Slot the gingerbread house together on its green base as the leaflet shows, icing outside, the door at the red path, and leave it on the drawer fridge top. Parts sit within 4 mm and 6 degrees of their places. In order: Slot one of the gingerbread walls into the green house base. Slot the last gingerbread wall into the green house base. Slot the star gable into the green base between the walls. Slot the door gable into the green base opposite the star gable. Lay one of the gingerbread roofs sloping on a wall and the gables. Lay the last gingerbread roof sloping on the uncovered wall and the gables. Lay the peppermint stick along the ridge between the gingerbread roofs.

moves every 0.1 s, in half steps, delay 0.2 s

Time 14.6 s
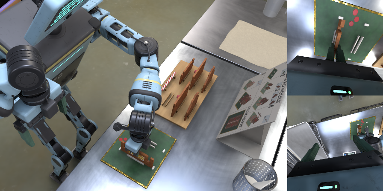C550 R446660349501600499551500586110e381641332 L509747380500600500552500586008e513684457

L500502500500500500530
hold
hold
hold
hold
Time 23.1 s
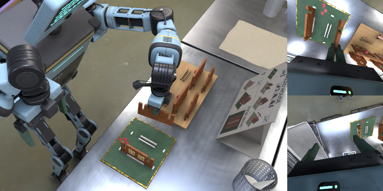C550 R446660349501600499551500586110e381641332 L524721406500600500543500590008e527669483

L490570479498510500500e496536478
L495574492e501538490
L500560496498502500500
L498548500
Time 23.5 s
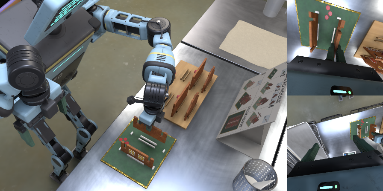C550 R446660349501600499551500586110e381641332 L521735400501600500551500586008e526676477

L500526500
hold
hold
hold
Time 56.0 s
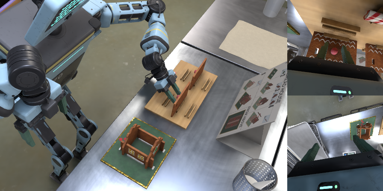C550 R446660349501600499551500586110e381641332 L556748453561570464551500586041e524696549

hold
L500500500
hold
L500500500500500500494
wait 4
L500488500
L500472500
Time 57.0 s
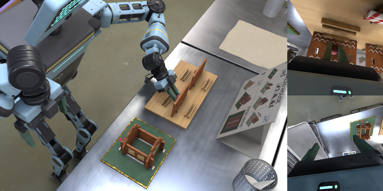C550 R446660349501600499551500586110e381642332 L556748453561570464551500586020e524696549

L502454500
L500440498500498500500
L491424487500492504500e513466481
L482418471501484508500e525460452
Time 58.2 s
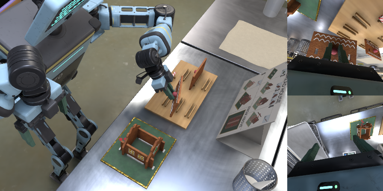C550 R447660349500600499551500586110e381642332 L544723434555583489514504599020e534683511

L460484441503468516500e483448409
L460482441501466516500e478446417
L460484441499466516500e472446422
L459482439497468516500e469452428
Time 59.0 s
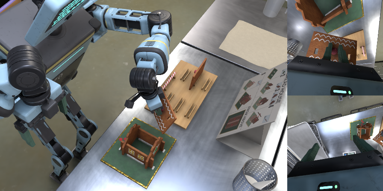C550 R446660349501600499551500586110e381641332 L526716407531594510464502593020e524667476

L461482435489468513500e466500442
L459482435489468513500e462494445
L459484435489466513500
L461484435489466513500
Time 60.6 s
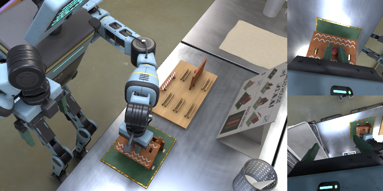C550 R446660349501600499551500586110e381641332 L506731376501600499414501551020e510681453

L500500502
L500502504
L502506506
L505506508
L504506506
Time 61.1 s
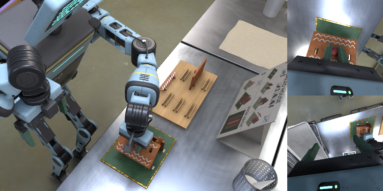C550 R446660349501600499551500586110e381641332 L507732376501600499414501552020e510681453

L502506506
L502506506
L502506506
L504508506
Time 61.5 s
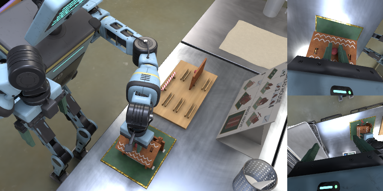C550 R446660349501600499551500586110e381641332 L507733378501600499414501552020e512682455

L504506506
L502504504
L500502502
hold
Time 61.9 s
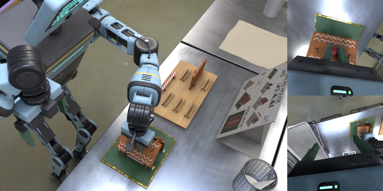C550 R446660349501600499551500586110e381641332 L508735379501600499414501552020e513682456

hold
L500502500500500502522
hold
hold
hold
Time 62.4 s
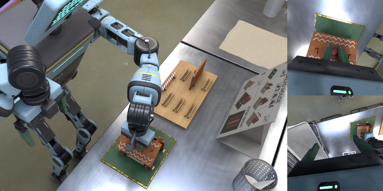C550 R446660349501600499551500586110e381641332 L508735379500600499414501552035e513683456

hold
hold
L498478496
L495456492
L498430496502506496500
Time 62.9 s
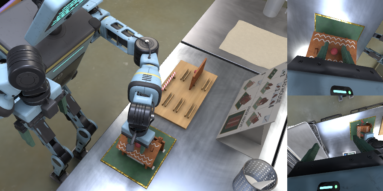C550 R447660349501600499551500586110e381641332 L508733379500600499414500551042e513682456

L505422512504512494500
L521446547507520491500e520458529
L542486579511528489500
L553508596511532487500
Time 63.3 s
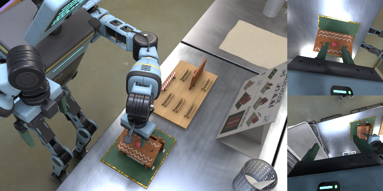C550 R446660349501600499551500586110e381641332 L508720380503600501418502557042e512676455

L551516599511534487500
L551516599511534487500
L551518599511534485500e540494583
L551518599511532485500e534492588
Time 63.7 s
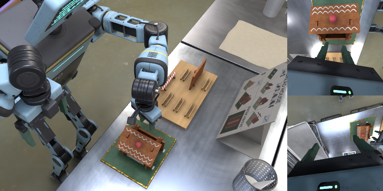C550 R447660349501600499551500586110e381641332 L519722400514599507434504575042e522673470

L551516599511532487500e528494586
L553514596511532487500
L551516597511532487500
L551516595511532485500
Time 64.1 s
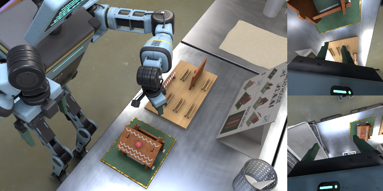C550 R446660349501600499551500586110e381641332 L530725421527596509455504589042e530672490

L551516595509534485500
L551516595505534486500e500504612
L551516595501532484500e491506619
L551514593499532482500e481514624
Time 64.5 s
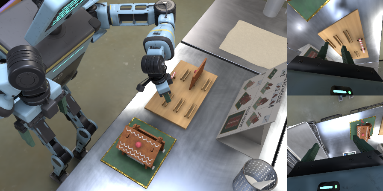C550 R446660349501600499551500586110e381642332 L543729444541591506482502598042e533674517

L551512591497532482500e469518625
L551516591497532484500e457524625
L551514591497534482500e443522626
L549516591497534482500
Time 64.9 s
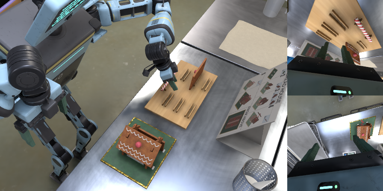C550 R446660349501600499551500586110e381642332 L553732462551586495503504600042e529676538

L549516589497532482500
L549514589497532482500
L549512589497532482500
L548514587499532482500
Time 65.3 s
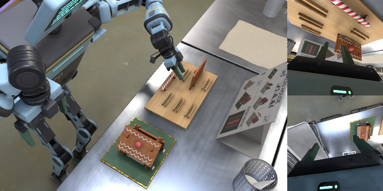C550 R446660349501600499551500586110e381641332 L563735481559578480528504596042e515682564

L550516579499530484500
L542522547497520490500
L533526516498510494500
L520518499
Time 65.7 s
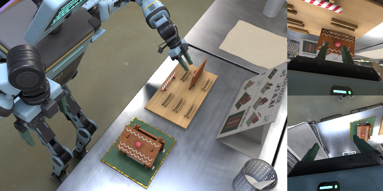C550 R446660349501600499551500586110e381641332 L574739499561571466549500587042e498686580

hold
hold
hold
hold
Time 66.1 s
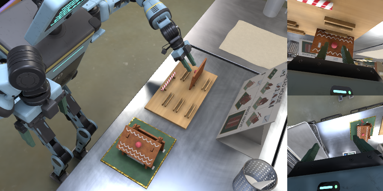C550 R446660349501600499551500586110e381641332 L577742500561570463551500586042e498686580

L509516491
L519530487502500500500
L523534484
L521526488
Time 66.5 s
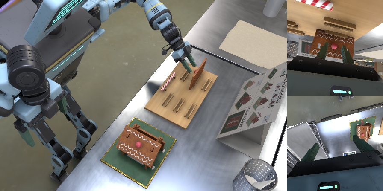C550 R446660349501600499551500586110e381641332 L579745498561570464551499586042e501686578

L512516493
hold
hold
L500500500500500500473
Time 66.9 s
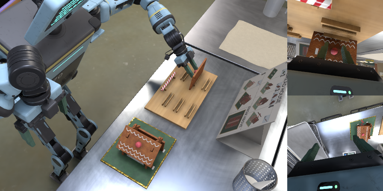C550 R447660349501600499551500586110e381641332 L582748496562570464551499586042e504687575

hold
hold
hold
hold
hold
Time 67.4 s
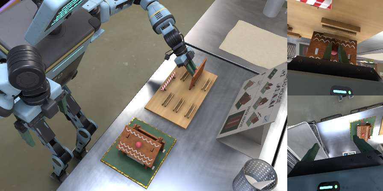C550 R446660349501600499551500586110e381641332 L582748496562570464551499586020e504687575

L500500500500500502494
hold
hold
hold
hold
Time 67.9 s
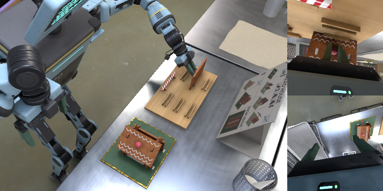C550 R446660349501600499551500586110e381641332 L582748496561571464551499586020e504687575

L500488500
L500472500
L498454496500502500500
L491448485502506500500
L475460462508518505500
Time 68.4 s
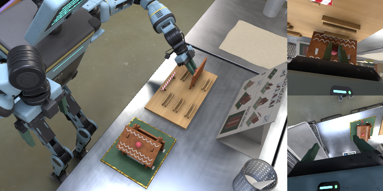C550 R447660349501600499551500586110e381641332 L582746496561571464551499586020e503686575

L464476440513528509500
L457488431513534509500
L455492429513534509500e536484467
L455490429513534511500e539478461
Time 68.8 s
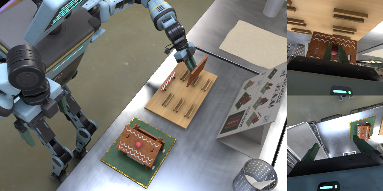C550 R446660349501600499551500586110e381641332 L576737487552576460564497577020e507685572

L457490431515534511500
L455492433515534511500
L455490433513534511500
L455492433513534511500
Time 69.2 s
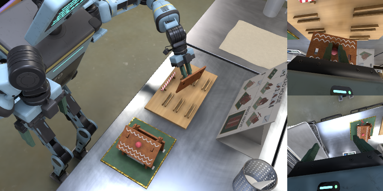C550 R446660349501600499551500586110e381641332 L566736472535584458582495558020e515681563

L455492433515534511500
L455490431515534509500e537478433
L457490433515534507500e535478427
L457490435516534503500e531474426
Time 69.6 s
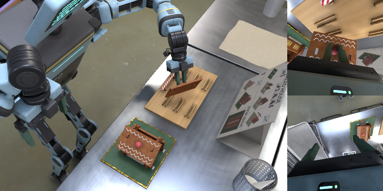C550 R446660349501600499551500586110e381641332 L556734457517590461594498535020e524677550

L457490437516534501500
L459488435516532499500
L459492435518532499500
L459490435518534497500
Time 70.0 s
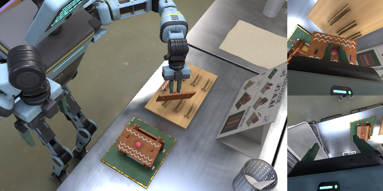C550 R446660349501600499551500586110e381641332 L547732443506595469600497510020e530672533

L461490437516534497500e509480407
L461490437516534497500e503480408
L461488437518534497500e497480408
L459488437518534497500e493482404
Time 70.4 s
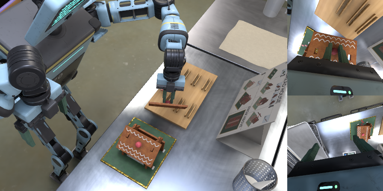C550 R447660349500600499551500586110e381642332 L539730429501598481599496484020e532668514

L461492435516532497500
L459500433516532497500
L461502433514528497500
L468516448510518499500
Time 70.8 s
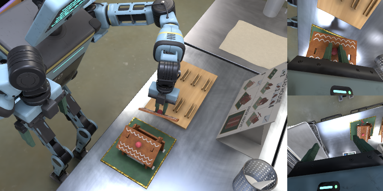C550 R446660349500600499551500586110e381642332 L531728417500600493593497462020e530666498

L477524464
L491518483
Le498498496
L500500500
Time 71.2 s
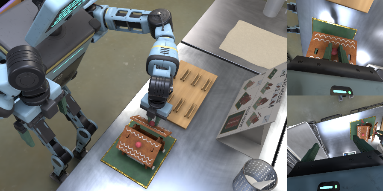C550 R446660349501600499551500586110e381642332 L524731405500600500586500449020e526669481

hold
hold
hold
L500500500500502500500
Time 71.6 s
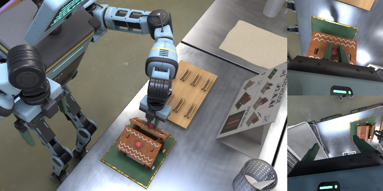C550 R446660349501600499551500586110e381641332 L524732405500600500586500450020e526668481

L498502498
L496504494500502500500
L496506494
L496506494
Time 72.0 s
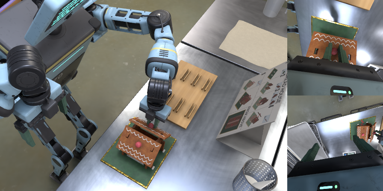C550 R446660349501600499551500586110e381641332 L523732404500600500586500449020e526668480

L496506494
L496506494
L496508494
L498506494
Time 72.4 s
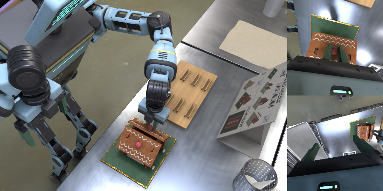C550 R446660349501600499551500586110e381641332 L522733403500600500586500448020e526669479

L498506494
L498506496
hold
hold
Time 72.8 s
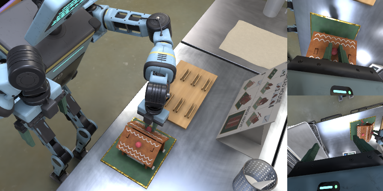C550 R446660349501600499551500586110e381641332 L522735402500600500586500448020e525670478

L500502498500500500522
hold
hold
hold
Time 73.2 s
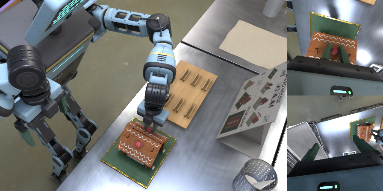C550 R446660349501600499551500586110e381641332 L522735401500600500586500448033e525670478

hold
hold
L505484512
L512470525
L522466549e514474549
